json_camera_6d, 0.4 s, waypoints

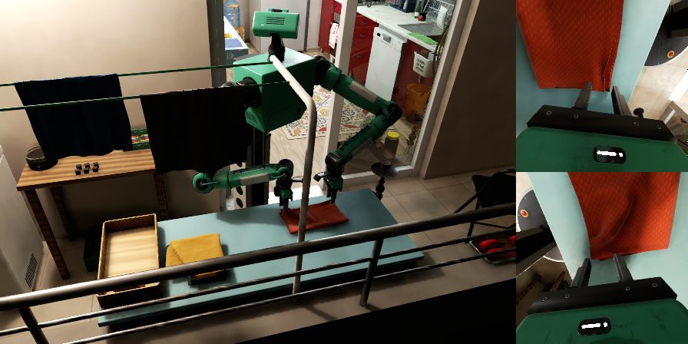R 117 162 1794, 0 83 56, 26 54 -80, 44. L 347 124 1858, 0 83 56, -25 -54 80, 38. Base. Camera 2013, 1 -82 -58
{"right": {"position": [0.117, 0.162, 1.794], "rotation": [0.965, -0.143, 0.219, 0.262, 0.537, -0.802], "gripper": 0.044}, "left": {"position": [0.347, 0.124, 1.858], "rotation": [-0.969, 0.142, -0.203, -0.248, -0.543, 0.802], "gripper": 0.038}, "base": [0.000, 0.000, 0.000]}

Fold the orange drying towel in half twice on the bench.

{"right": {"position": [0.116, 0.157, 1.794], "rotation": [0.965, -0.142, 0.220, 0.262, 0.539, -0.801], "gripper": 0.044}, "left": {"position": [0.347, 0.120, 1.857], "rotation": [-0.969, 0.141, -0.205, -0.249, -0.541, 0.803], "gripper": 0.038}, "base": [0.000, 0.000, 0.000]}
